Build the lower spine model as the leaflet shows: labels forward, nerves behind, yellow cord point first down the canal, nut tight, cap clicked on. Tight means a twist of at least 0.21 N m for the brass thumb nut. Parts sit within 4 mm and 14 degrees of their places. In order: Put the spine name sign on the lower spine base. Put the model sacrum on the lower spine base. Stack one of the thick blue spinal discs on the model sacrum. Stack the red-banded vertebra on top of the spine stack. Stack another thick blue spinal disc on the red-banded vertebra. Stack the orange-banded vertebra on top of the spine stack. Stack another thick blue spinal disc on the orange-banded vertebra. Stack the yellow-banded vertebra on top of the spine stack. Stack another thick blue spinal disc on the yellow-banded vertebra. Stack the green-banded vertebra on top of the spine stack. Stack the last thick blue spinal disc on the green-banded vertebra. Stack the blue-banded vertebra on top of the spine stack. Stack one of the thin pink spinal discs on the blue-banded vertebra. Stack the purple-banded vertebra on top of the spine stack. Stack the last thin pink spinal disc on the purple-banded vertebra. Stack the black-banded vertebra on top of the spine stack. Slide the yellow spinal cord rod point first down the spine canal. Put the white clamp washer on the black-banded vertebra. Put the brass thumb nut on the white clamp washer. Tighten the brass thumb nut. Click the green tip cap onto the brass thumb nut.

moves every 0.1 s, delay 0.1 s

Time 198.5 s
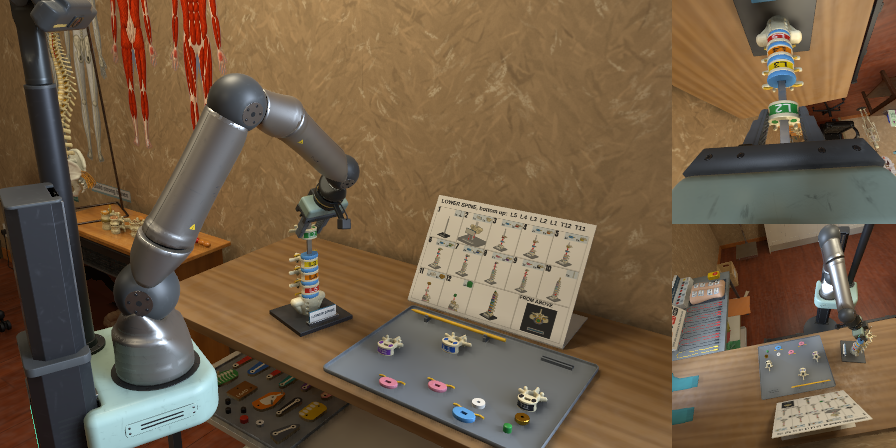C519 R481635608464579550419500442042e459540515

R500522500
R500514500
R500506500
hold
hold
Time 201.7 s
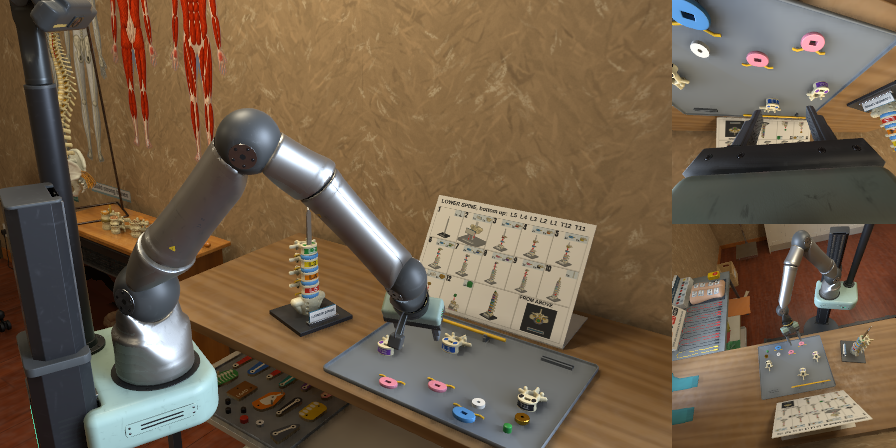C519 R545659525525579556409500541062e467549480

R532513456500519500500
R530512459500517499500
R527511464500515499500
R520508473500512500500
R512505483500508500500
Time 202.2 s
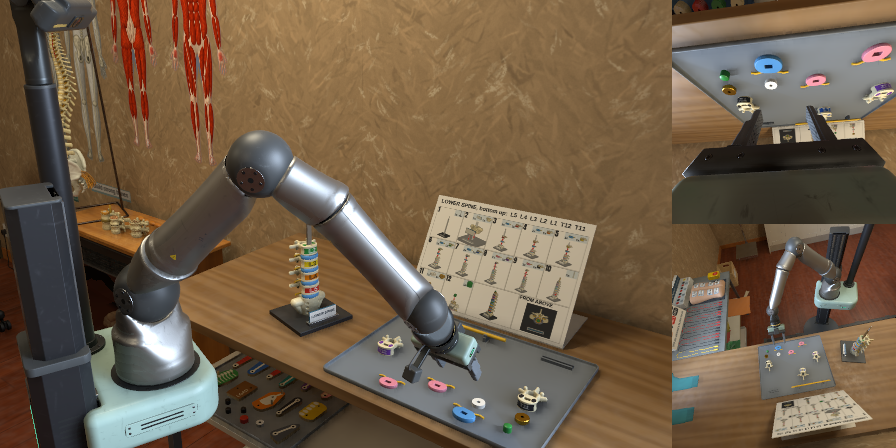C519 R560665504541579546425500567062e471556473

R506502493
hold
hold
hold
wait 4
R500505500
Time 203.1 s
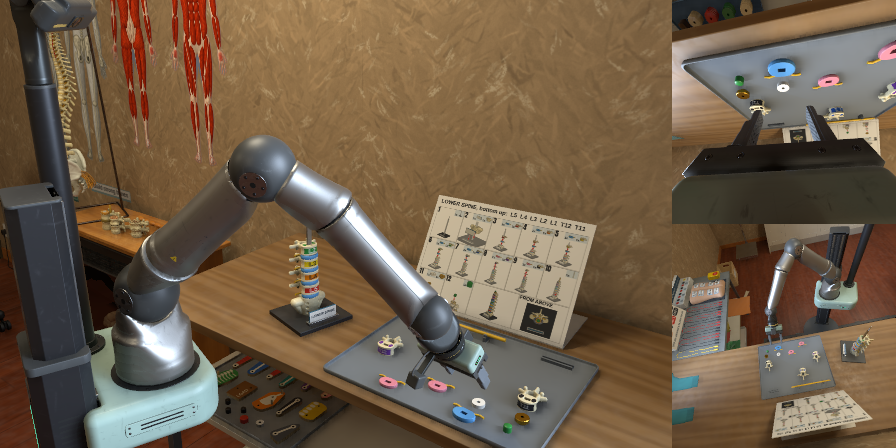C519 R561666502542579545427500569062e472556473

R499512500
R499522500
R500529501
R500532500e513521490
R500531500e512521490
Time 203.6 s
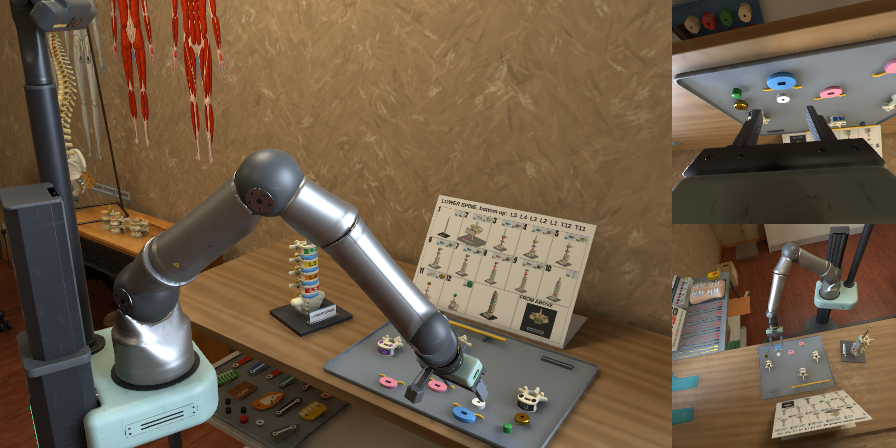C519 R561677503542579545427500569062e477564468

R500523500e509517490
R500515499e505511492
R500507500e502506496
Re501502499
hold
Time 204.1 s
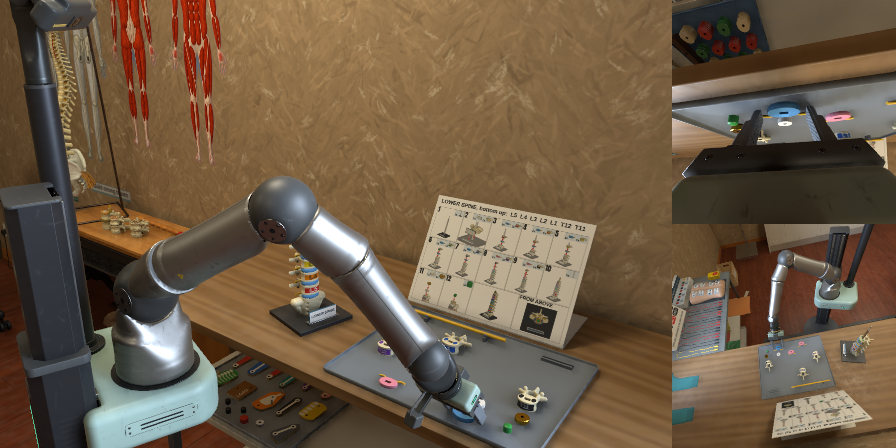C519 R561686502542579545427500569062e480570465

hold
R500500500500500500478
hold
R500500500
hold
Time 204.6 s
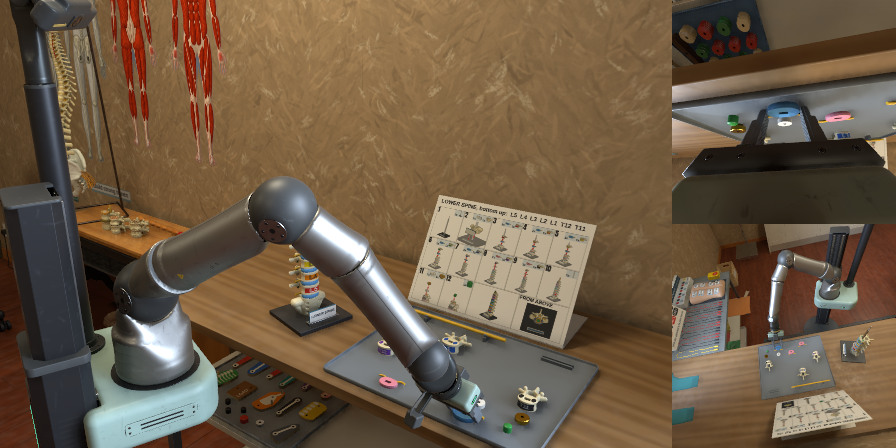C519 R561686503542579545427500569045e480570465

hold
R500500500500500500493
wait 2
R500494500
R500486500
R498475502500499500500
R497466505500498500500
R491463512500495500500
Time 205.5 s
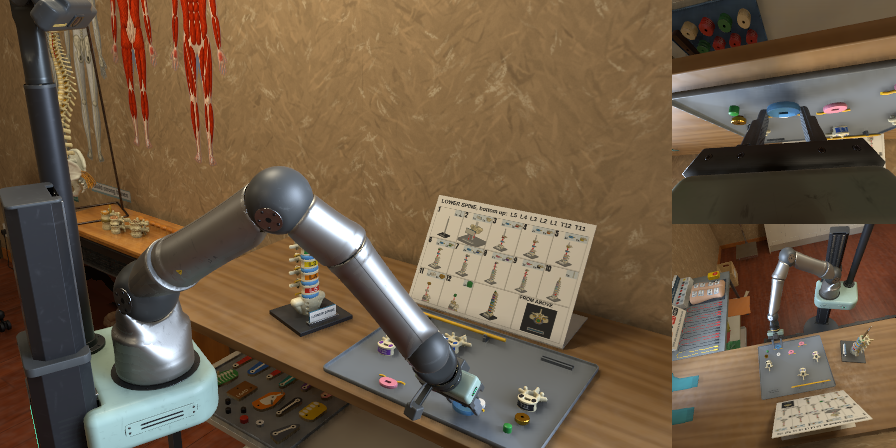C519 R561680503542579545427500568045e477565467

R485464520500491501500
R479466529500487501500
R475469535500485500500
R473470536500484500500
R473470537500483500500
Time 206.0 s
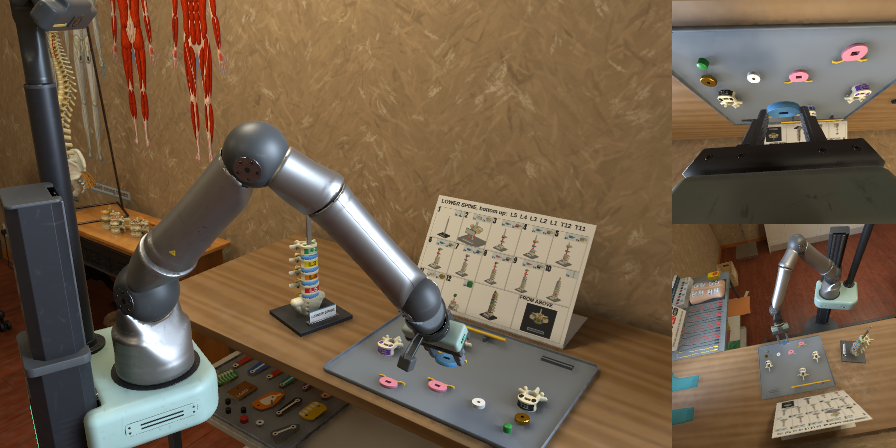C519 R552660515533579552416500554045e468551478

R473470537500483500500
R473470536500484501500
R472470536501484501500
R472470536501484500500
R473469535500483500500
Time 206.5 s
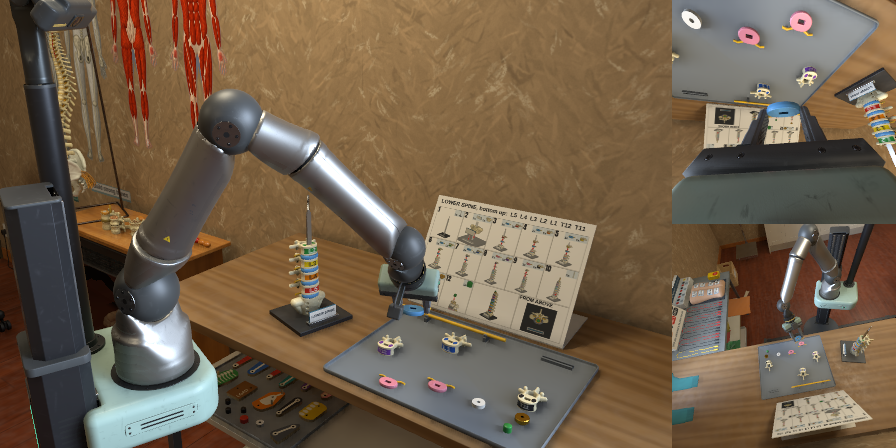C519 R535642537514579560403500522045e456539490

R473470536500483500500
R473470536500484500500
R473470535500484501500
R472470536501483501500
R473470535501483500500
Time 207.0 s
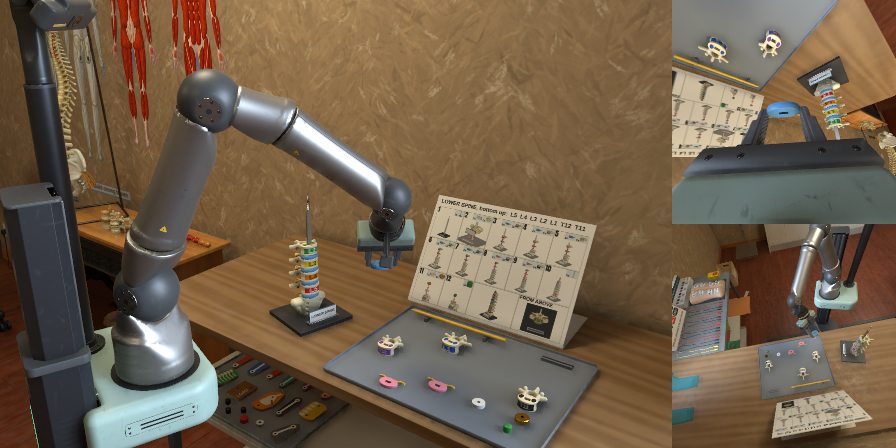C519 R521627555497579561400500494045e448534497

R473469534500484500500
R472470535500484500500
R473470534500484500500
R473471534500484501500
R472473536501485501500
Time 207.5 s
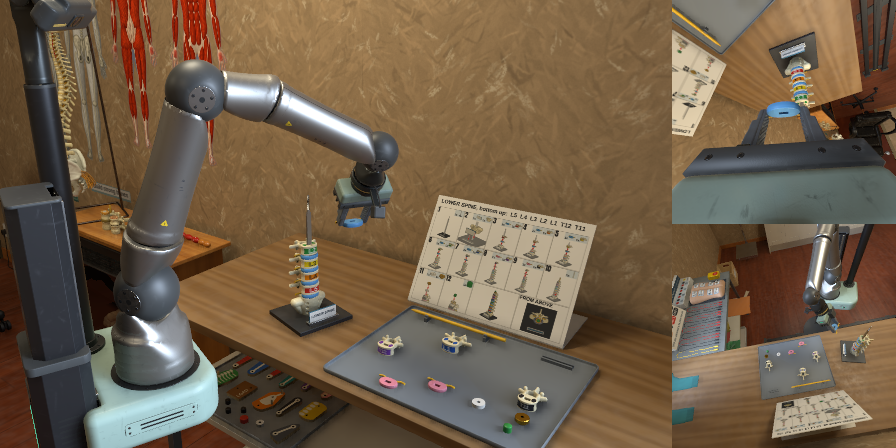C519 R504608576476580556408500461045e443531505

R471476537501487500500
R470482539500489500500
R470489540500492500500
R472495539
R475499535501499500500
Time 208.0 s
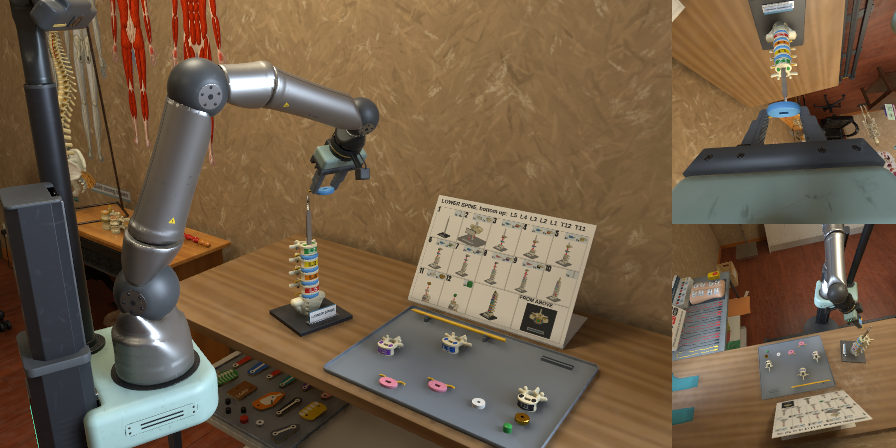C519 R490599595465579550418500443045e442531510

R482502525
R489502515
R495501507
R499500503
hold
